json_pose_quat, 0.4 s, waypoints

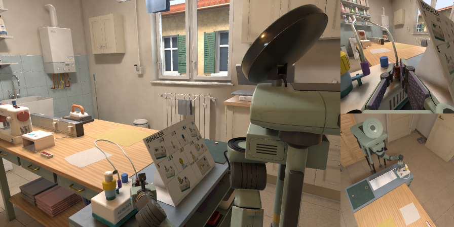R 627 68 913, 66 -75 -9, -75 -66 -1, 13. Base. Camera 175 740 1382, 40 -89 -24, -92 -40 -3
{"arm": {"position": [0.627, 0.068, 0.913], "rotation": [0.275, 0.673, -0.306, 0.615], "gripper": 0.013}, "base": [0.000, 0.000, 0.000]}

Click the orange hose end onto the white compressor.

{"arm": {"rotation": [0.276, 0.672, -0.306, 0.615], "gripper": 0.025}}
